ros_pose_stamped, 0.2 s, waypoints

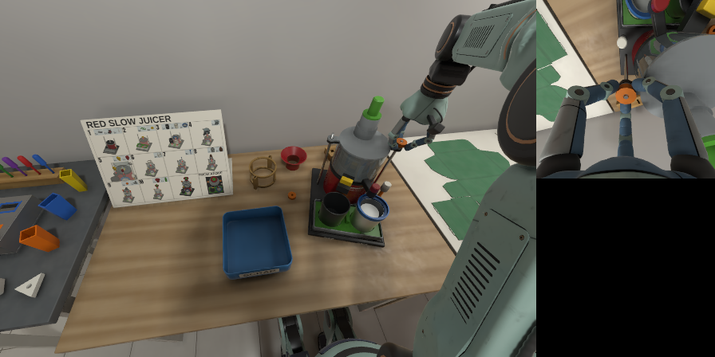R 447 -232 252, 0 -1 -100, 76 65 0, 24, tips 0 -19 147, 18 8 147, -18 11 148. Base. Head -8 51. Camera 56 200 644, 62 -9 -78, -14 -99 0
pose: {position: {x: 0.4471, y: -0.2315, z: 0.2520}, orientation: {x: 0.420, y: 0.907, z: -0.002, w: 0.001}}
gripper: {position: 0.0243}
thumb: {thumb_x: 0.0000, thumb_y: -0.0191, thumb_z: 0.1466}
index: {index_x: 0.0183, index_y: 0.0083, index_z: 0.1466}
middle: {middle_x: -0.0184, middle_y: 0.0106, middle_z: 0.1476}
base: {forward: 0.0000, left: 0.0000, turn_left: 0.000}
head: {pan: -0.139, tilt: 0.890}

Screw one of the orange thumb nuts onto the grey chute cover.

pose: {position: {x: 0.4476, y: -0.2323, z: 0.2528}, orientation: {x: 0.421, y: 0.907, z: -0.002, w: 0.001}}
gripper: {position: 0.0311}
thumb: {thumb_x: 0.0000, thumb_y: -0.0231, thumb_z: 0.1466}
index: {index_x: 0.0224, index_y: 0.0103, index_z: 0.1466}
middle: {middle_x: -0.0224, middle_y: 0.0126, middle_z: 0.1476}
base: {forward: -0.0001, left: -0.0001, turn_left: 0.000}
head: {pan: -0.136, tilt: 0.890}
